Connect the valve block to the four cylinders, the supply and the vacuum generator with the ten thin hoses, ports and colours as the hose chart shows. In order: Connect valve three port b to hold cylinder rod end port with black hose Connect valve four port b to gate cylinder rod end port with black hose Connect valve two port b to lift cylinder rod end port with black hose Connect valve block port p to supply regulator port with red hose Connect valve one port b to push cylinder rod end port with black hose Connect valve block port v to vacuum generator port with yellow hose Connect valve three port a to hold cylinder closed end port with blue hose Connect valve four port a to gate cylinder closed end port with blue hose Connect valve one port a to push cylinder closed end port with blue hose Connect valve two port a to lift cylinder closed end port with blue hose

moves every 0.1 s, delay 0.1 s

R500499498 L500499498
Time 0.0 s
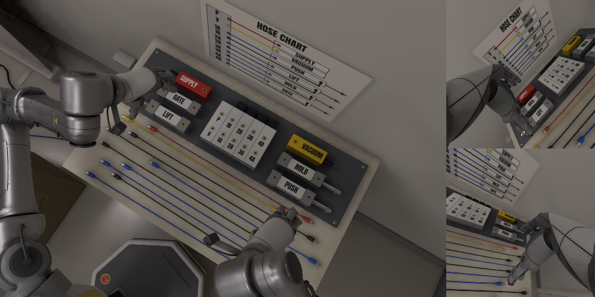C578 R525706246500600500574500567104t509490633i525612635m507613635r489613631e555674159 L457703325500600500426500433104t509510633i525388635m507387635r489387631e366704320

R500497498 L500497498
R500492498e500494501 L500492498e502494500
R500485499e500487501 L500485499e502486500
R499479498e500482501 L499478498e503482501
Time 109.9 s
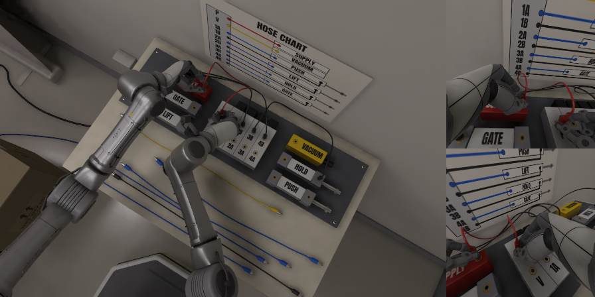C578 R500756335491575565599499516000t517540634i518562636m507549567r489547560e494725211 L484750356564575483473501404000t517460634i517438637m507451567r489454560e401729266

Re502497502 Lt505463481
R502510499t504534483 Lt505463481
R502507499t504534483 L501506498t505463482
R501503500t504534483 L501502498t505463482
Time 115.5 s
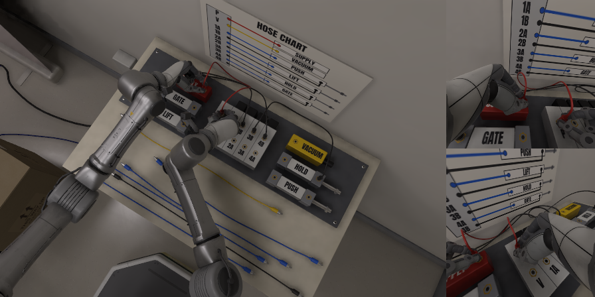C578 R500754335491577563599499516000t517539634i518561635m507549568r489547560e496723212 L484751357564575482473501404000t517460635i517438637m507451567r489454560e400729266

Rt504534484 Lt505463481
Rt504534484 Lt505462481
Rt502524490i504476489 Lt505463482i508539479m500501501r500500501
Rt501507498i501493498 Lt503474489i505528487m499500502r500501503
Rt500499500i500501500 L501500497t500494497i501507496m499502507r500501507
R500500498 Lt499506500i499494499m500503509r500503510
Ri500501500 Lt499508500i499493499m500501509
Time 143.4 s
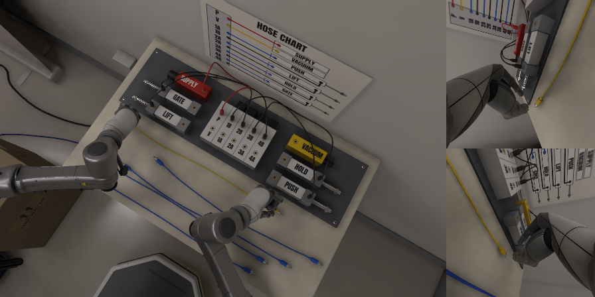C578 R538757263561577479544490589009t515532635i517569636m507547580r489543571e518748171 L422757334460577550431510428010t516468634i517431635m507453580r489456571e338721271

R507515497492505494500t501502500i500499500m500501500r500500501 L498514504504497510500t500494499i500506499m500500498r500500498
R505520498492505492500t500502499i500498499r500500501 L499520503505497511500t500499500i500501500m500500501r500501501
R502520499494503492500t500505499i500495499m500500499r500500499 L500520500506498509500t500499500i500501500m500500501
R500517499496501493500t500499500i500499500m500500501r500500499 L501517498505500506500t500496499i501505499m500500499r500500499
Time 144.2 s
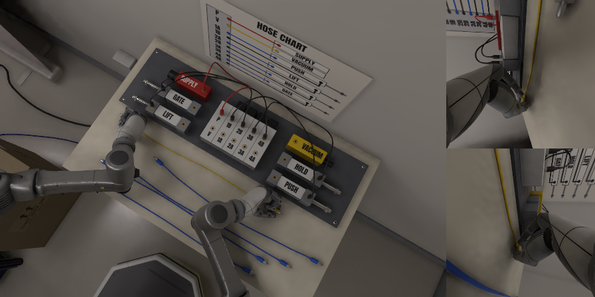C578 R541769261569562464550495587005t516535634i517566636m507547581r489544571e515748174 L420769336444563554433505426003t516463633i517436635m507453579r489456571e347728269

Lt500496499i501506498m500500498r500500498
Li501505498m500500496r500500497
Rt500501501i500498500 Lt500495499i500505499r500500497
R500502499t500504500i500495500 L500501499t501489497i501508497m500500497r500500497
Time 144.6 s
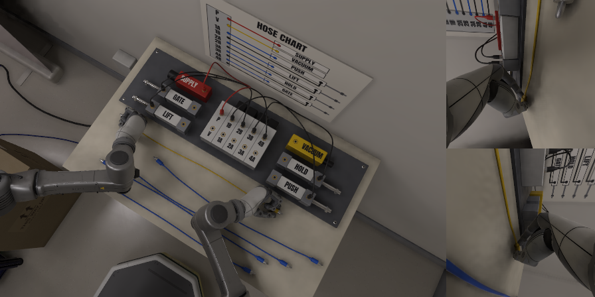C578 R541769261569562464550495587005t516535634i517566636m507547581r489543572e515748174 L420769336444563554433504426002t516463633i518438634m507453577r489456569e347728270

R500501499 Lt501484495i502513495m500500497r500500497
Rt501506500i501494500 L501500499t501485495m500500497r500500497
Ri500499500 Lt501485495i502512496m500500497r500500497
Rt501507498i501494498m500500499r500500499 Lt501485495m500500497r500499497
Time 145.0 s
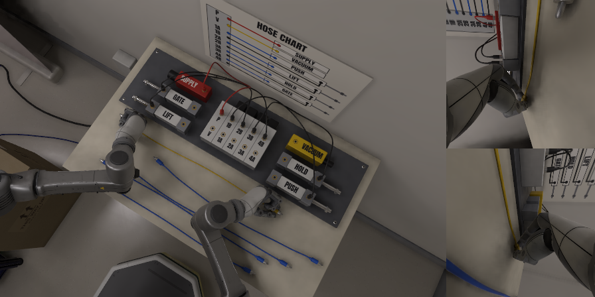C578 R540769262569562464550495587002t516536635i517562636m507547581r489543572e515748174 L420769336444563554433504426000t516462633i517439634m507453573r489456565e347728270

Rt501513495i502487495m500500496r500500497 Lt501485495m500500497r500499497
R501500499t502519493i503482493 L500498499t501485495m500500497
R500497499t502519493i503484494m500500496r500500497 L500496499t501485495m500500497r500499498
R499492499t502520493i503484494m500500497r500500497 L501492499t501488496i502509496m500499498e501494504
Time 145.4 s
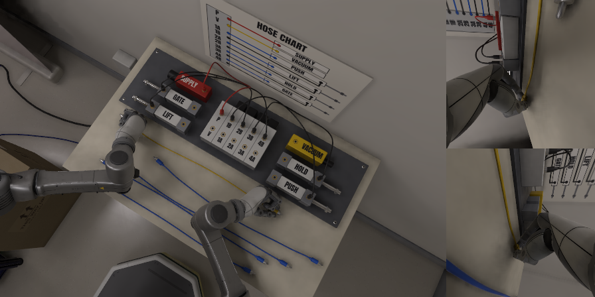C578 R540769262569563464550496587000t516537634i517560635m507547576r489544568e515748174 L420769336444563554433504426000t517462633i517439634m507452569r489455561e347727270

R498487499t501516495i502486495m500500497r500500497 L502486498t500493498i501505498m500499498r499499499
R497482500t501510497i501491497m500500497r500500497 L503481496t500495499i500503499m500499499
R496480501t501508498i501492497m500500497r500501497 L504480496t500495499
R497487501t501509498m500500497r500501497 L503486497t500494499m500500501
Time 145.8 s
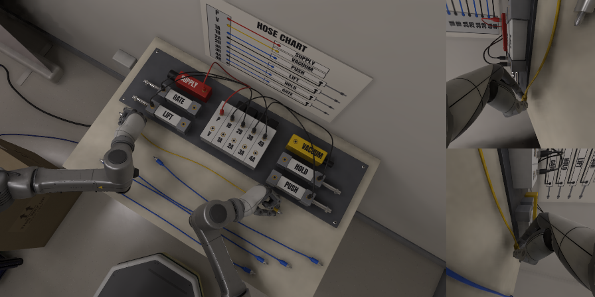C578 R539763262569563464549495587001t516537634i517561636m507547573r489544565e515747175 L421763335445563554433505426002t516462634i517438635m507451568r489454560e346725271

Rt501509497m500500497 Lt500494498i501506498
Rt501509497m500501497r500501498
hold
hold
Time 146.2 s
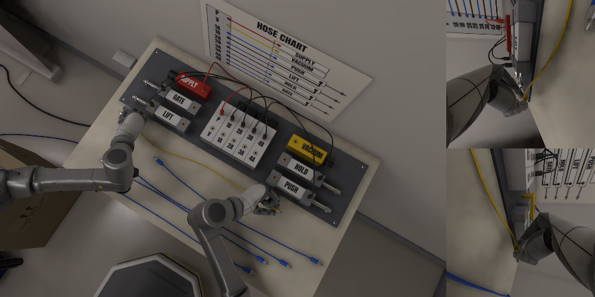C578 R539761263569563464550495587001t516537634i517561635m507548569r489545562e515746177 L422761335445563554433505426001t517462634i517438635m507451568r488454560e347724272

R503490497e506495502 L509490495501498500500
R507482497501500499500e510493503 L518482491501496499500
R513481500503501499500 L530480487502493498500t500493498i501506498
R518483503503501498500 L539482486503491498500t500493498
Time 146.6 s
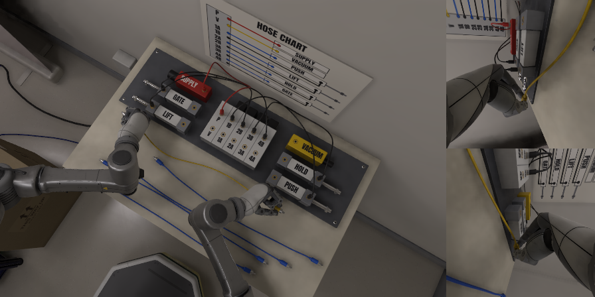C578 R542756262569563465550493586001t516537634i517561635m507549569r489545561e518744177 L429756332443563552438507422001t517462633i517438635m507451568r488454560e356726273

R522489509503501498500 L545488491503491499500t500491498i501508498e557503503
R524496514503501498500 L546495498503492499500t500493498i501506498
R522502518t501510497r500501500 L537501508503494499500t500492498i501508498m500500499
R517505519502500499500t501512497i502489497m500500499r500501499 L526505514502497499500t500490497i501510497
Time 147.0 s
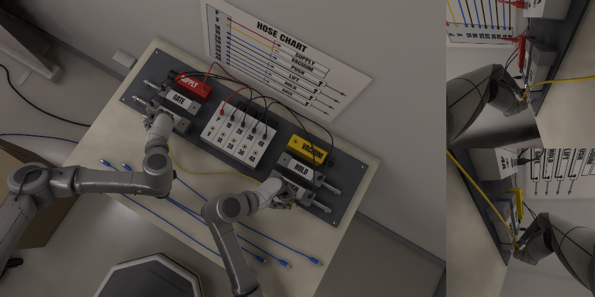C578 R552754269570562466551489585001t516537634i517561635m507549569r489546561e521740181 L447753332437562547448511415001t517462634i517438635m507451568r488454560e379727273

R509509513t501514496i502488496 L513509511t501488496i502512496
R503511506t501515496i502486495 L504511505t500487495i502513495
R500507501t502516495i503484494 L499507501t501485495i503515495
Rt501515495i502486494 Lt500490497i502509497r500499500
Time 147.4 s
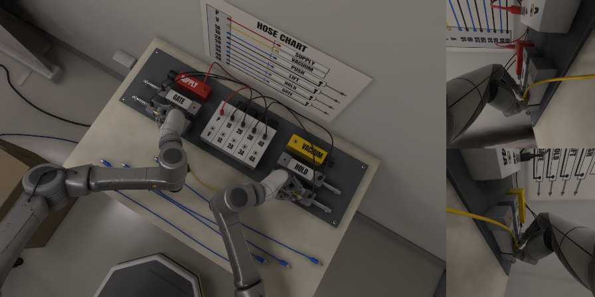C578 R555758273571562466551488585001t516538634i517561636m507549568r489546560e520739183 L451757335437562547449512415000t517461633i517438635m507451567r488454560e383727272

Rt501509497i502491497 L499500499t500495498i501505498
Rt501508497i501492497 Lt500495498i500505498m500500501
Rt501509498 Lt500494498
Rt501509498 Lt500494499r500501501
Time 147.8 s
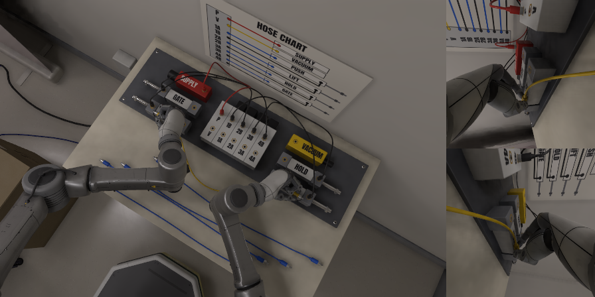C578 R555758273571562467551488585001t516537634i517561636m507549568r489546560e520739182 L451758335438562547448512415001t517462633i518438635m507451568r488453560e383727272

Rt501509498 Lt500494499
Lt500494498
L499500499t500493498
Lt500493498
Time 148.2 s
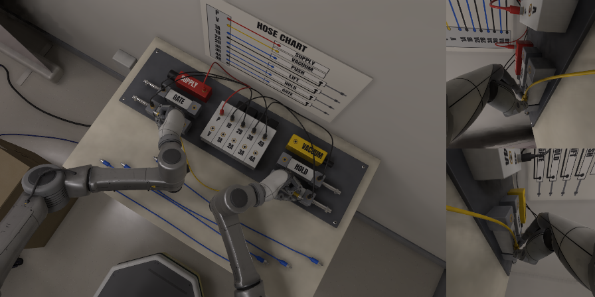C578 R555758273571562467551488585001t516537635i517561636m507549568r489546560e520739182 L451758335438562547448512415001t517462634i517438635m507451568r488454561e383727272

Lt500494498
Lt500494498
R500500499t501507498i501494498m500500501r500500501 Lt500496499i501504499m500500501
R500501499t501506499i501495499m500499502r500499502 L499500500t499497499i500503499m500501502r501500501
R500502499m500499503r500499503 L499502500t499497499m500501503r501501502
R500503499m500499503r500499503 L499503499t499497499m500501503r500501503
R500505499m500500503 L500504499t499497499m500500503
R500506499 L500505500
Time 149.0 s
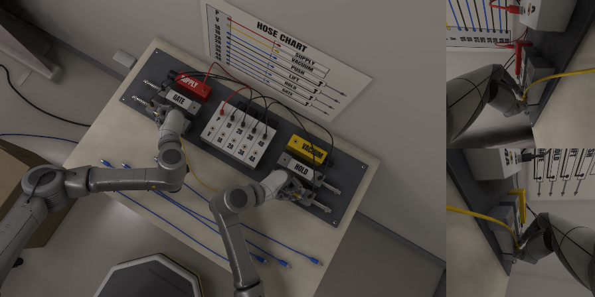C578 R555758273571562467551487585001t516537635i517562636m507547572r489545564e520739183 L451758335438562547448512415001t516462634i517437635m507453572r489455564e383727272

hold
Rt501504498i501494498r500500501 Lt499497500i500503500r500500501
Ri501494498m500500501 Lt499497500i500502500m500500501
Rr500499501 Lt499497500
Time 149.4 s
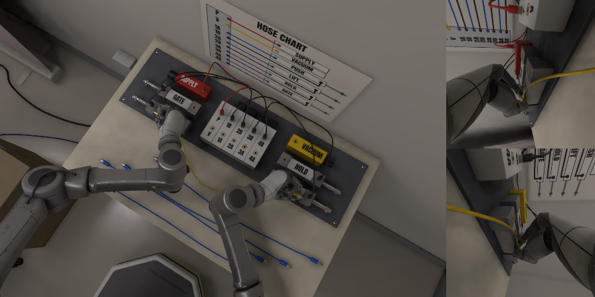C578 R554758273571562467551487585001t516538635i517563636m507548573r489545565e520739183 L451758335438562547448513415002t516463634i517437635m507452573r489455565e383727272

Ri501495498r500499501 Lt499498499m499500501r500501501
Rt501508498i502490497m500499501 Lt500493498i501506498m499500501
R501502499t501514496i503484494m500500499r500500499 L499502500t500487496i502512496m500500499r501500500
R501501499t502519494i504479492m500500497r500501498 L499501500t501482494i503517494m500500497r500499498
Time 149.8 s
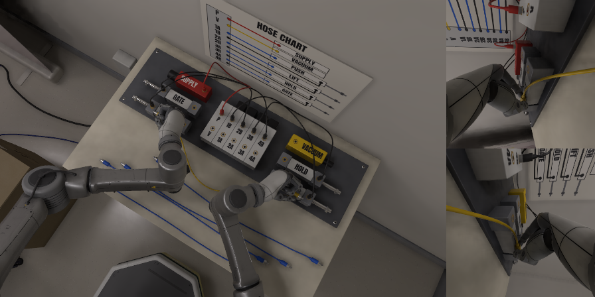C578 R555758273571562467551487585001t516537634i517563636m507547574r489544566e520739183 L451758335438562548448513415001t516462634i517437635m507453574r489456566e384727272

Rt502518494r500501497 Lt501483494r500499497
R499497501500500502500t501518494m500500497r500501497 L501496499499500499500t501482494i503517494m500500497
R497489504501500504500t502518494m500500497r500501497 L504487499498500497500t501482493m500500497r500499497
R499474505503499506500t502518494 L506472501497500495500t500485495i502514495e502488508
